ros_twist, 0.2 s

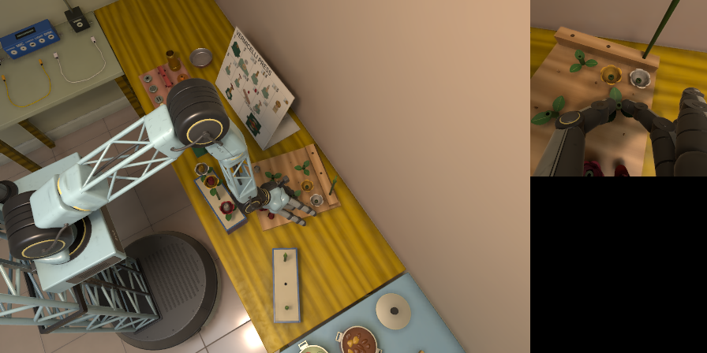R 744 -104 72, 65 -3 -76, 4 -100 7, 6, tips 0 -16 176, 30 110 169, 0 14 178, -30 110 169. Base. Camera 468 -498 1401, 16 36 -92, 87 -49 -4

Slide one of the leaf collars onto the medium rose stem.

twist: {linear: {x: -0.035, y: 0.005, z: 0.080}, angular: {x: 0.01, y: 0.04, z: -0.08}}
gripper: {position: 0.000}
thumb: {thumb_x: 0.000, thumb_y: 0.000, thumb_z: 0.000}
index: {index_x: 0.000, index_y: -0.005, index_z: 0.007}
middle: {middle_x: 0.000, middle_y: 0.000, middle_z: 0.000}
ring: {ring_x: 0.000, ring_y: -0.005, ring_z: 0.007}
cmd_vel: {linear: {x: 0.000, y: 0.000}, angular: {z: 0.00}}
